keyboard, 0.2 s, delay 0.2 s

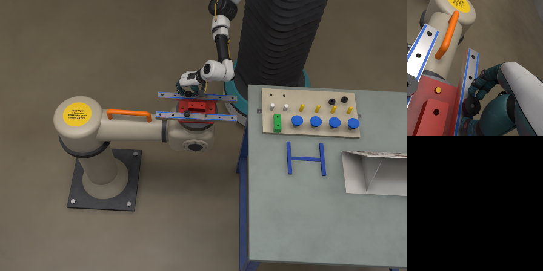R -32 1612 1074, 0 100 2, -96 0 29, 36, tips 15 21 124, 24 72 126, 6 72 125, -10 42 60, -22 39 55. Base. Camera 2524, 2 88 47, 100 -2 0

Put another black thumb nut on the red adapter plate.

> d3 r16 q1 x2 ring 0 0 1 little 0 1 1
